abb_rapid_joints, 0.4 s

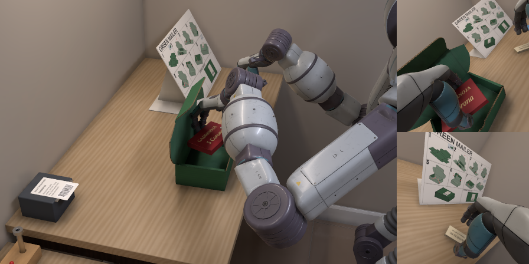R joints 28 14 5 128 -11 -104 37, 586 -374 101, 2 -1 -100, 71 -71 2, 62, tips 21 17 153, 30 99 155, 5 99 154. L joints 71 34 -64 120 33 -80 47, 628 -19 123, 0 -1 -100, -90 43 0, 86, tips 22 -10 153, 29 -119 156, 6 -114 155. Torso joints 480. Base. Camera 326 1342 1028, 21 -81 -54, -97 -26 1
T_ROB_R: MoveAbsJ [28.2,14.3,5.1,127.5,-11.0,-104.2,36.6], vmax, fine, tool0;
T_ROB_R: g_MoveTo 61.8;
T_ROB_R: Set_thumb [21.3,16.9,153.4];
T_ROB_R: Set_index [29.7,98.9,154.7];
T_ROB_R: Set_middle [5.5,99.3,154.5];
T_ROB_L: MoveAbsJ [71.2,34.3,-63.5,119.9,33.2,-79.7,46.8], vmax, fine, tool0;
T_ROB_L: g_MoveTo 86.2;
T_ROB_L: Set_thumb [21.7,-10.1,153.2];
T_ROB_L: Set_index [29.4,-119.3,156.2];
T_ROB_L: Set_middle [6.2,-114.2,154.7];
Set_torso [479.8];
Set_base [0.0,0.0,0.0];

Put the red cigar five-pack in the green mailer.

T_ROB_R: g_MoveTo 62.0;
T_ROB_R: Set_thumb [21.4,16.6,153.4];
T_ROB_R: Set_index [29.7,99.1,154.7];
T_ROB_R: Set_middle [5.5,99.5,154.5];
T_ROB_L: MoveAbsJ [68.1,33.9,-64.5,116.5,29.5,-76.1,46.9], vmax, fine, tool0;
T_ROB_L: g_MoveTo 71.3;
T_ROB_L: Set_thumb [20.9,-18.4,153.1];
T_ROB_L: Set_index [29.4,-119.3,156.5];
T_ROB_L: Set_middle [6.6,-106.4,154.5];
Set_base [-0.1,-0.1,0.0];
